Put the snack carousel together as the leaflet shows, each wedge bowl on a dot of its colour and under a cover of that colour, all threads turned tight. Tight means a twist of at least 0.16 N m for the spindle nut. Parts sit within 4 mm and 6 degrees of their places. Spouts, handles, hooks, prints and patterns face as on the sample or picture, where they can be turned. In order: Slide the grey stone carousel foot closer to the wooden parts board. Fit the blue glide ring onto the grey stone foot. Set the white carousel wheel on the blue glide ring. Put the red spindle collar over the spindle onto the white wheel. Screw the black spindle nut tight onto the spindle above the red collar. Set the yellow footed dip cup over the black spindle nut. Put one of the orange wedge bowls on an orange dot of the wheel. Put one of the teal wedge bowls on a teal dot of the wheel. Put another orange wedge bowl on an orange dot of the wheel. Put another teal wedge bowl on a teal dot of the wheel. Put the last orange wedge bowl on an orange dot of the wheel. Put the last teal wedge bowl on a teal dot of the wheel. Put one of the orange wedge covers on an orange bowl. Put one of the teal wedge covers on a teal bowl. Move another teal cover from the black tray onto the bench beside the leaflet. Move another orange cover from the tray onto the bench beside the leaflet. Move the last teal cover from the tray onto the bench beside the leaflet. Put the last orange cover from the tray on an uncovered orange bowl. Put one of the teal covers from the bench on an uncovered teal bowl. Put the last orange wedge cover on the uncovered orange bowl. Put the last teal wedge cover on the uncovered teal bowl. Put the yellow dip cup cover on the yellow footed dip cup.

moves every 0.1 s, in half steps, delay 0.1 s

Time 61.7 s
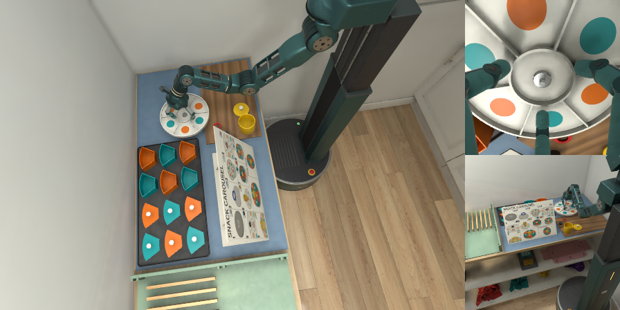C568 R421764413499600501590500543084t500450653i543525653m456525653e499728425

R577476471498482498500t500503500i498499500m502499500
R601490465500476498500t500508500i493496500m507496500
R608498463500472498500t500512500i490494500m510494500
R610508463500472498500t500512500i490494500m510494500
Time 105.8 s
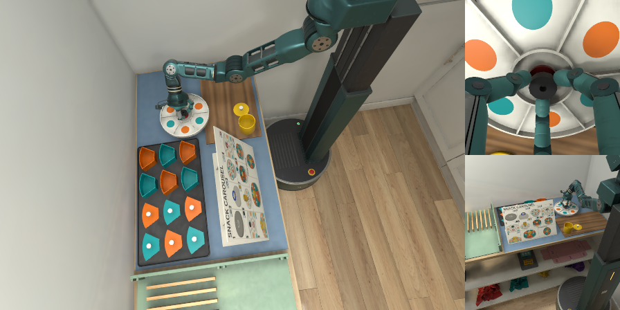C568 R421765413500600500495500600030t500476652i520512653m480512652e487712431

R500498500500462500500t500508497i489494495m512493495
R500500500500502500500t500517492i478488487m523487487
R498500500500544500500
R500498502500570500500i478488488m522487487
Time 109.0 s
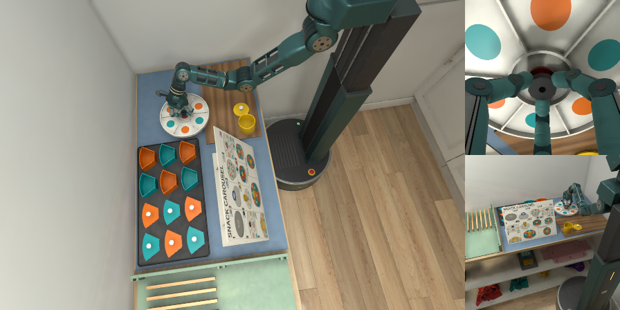C568 R420765414501600500580500560026t500479651i518510651m481511652e497725428

R500498498500552502500t500501500i498499500m502499500
R500498498500502500500t500499500i501500500m499500500
R500500498502446498500t500498500i501501500m499501500
R500502500502410498500t500498499i501501499m499501499
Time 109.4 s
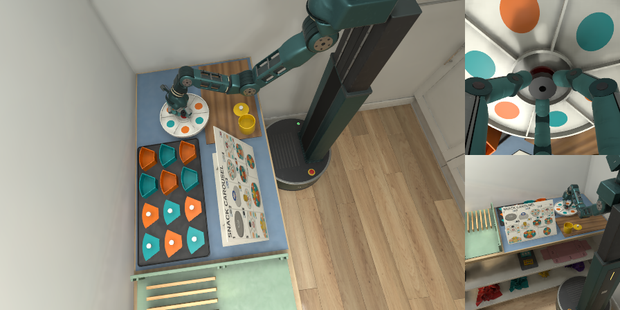C568 R420764414500600500592500539030t500476652i520512653m480512653e499728425

R500500500500396500500t500498499i501501499m498501499
R500500502498394500500
R500498502498394500500t500500501
R500498500498398500500t500502502i501501501m503498501
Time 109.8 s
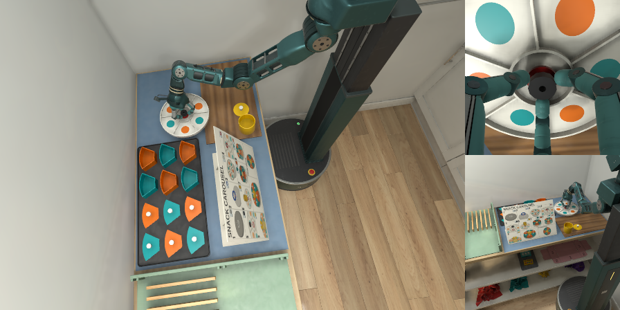C568 R421765414500600501542499591034t500474651i522512652m478513652e494722429

R500500500500410500500t500507501m503499501
R498500500500420500500t500504501m503498501
R498498500500440500500t500501499i499499499m502499499
R500498500500468500500t500509495i487492494m514492493
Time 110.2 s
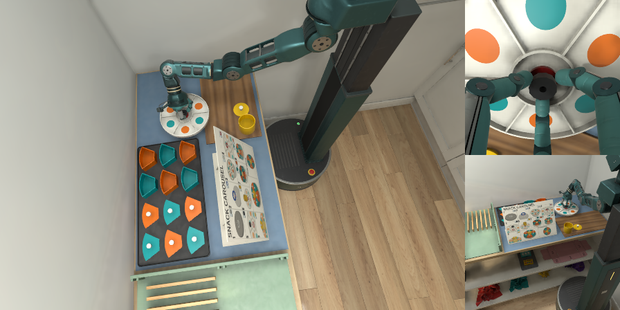C568 R420765413500600500480500598032t500478653i523513653m479512653e484707430

R500500502500510500500t500518491i477487488m524486486
R500500502500550500500t500522488i474485484m528484481
R502498502500574500500t500515493i483490491m521488488
R502498502500590500500t500517492i481489489m524486486
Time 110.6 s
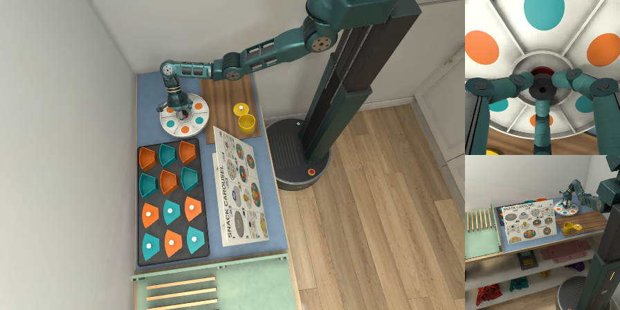C568 R420765413500600500495500600026t500480651i519511651m481511652e484707430

R502500502500602500500t500519491i478487487m526485484
R502498500500606502500t500521489i475486485m528483481
R502498500500606502500
R502498500500608500500
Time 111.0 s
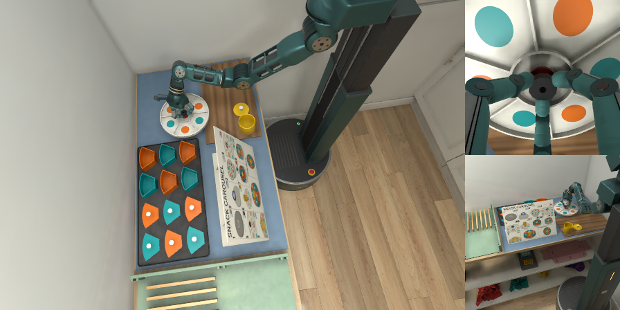C568 R420765413500600500561500579026t500480651i519511651m481511652e494722429

R502498500500602500500t500516492i481489489m522487487
R502498498502568502500t500506498i493496497m508495497
R502498498502526502500t500499500i501500500m499500500
R502498498502468500500t500499500
